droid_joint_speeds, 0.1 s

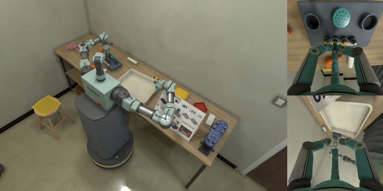R joints 79 86 -60 122 -76 73 40, 399 -277 305, 31 70 -64, -90 42 3, 26, tips 0 -21 147, 18 10 147, -19 11 146. L joints 89 62 -87 65 -129 113 -102, 520 543 142, 0 1 -100, 37 -93 -1, 8, tips 0 11 145, 11 -7 146, -10 -6 146. Torso joints 346. Base. Camera -564 -874 1429, 52 40 -75, 65 -76 5

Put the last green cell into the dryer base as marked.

[0.00, 0.00, 0.00, 0.00, 0.00, 0.00, 0.00, 0.81, 0.000, 0.000, 0.000, 0.000, 0.000, 0.000, 0.000, 0.000, 0.000, -0.14, 0.03, 0.05, 0.06, 0.05, -0.14, 0.10, 0.92, 0.000, 0.000, 0.000, 0.000, 0.000, 0.000, 0.000, 0.000, 0.000, 0.000, 0.000, 0.000, 0.00]
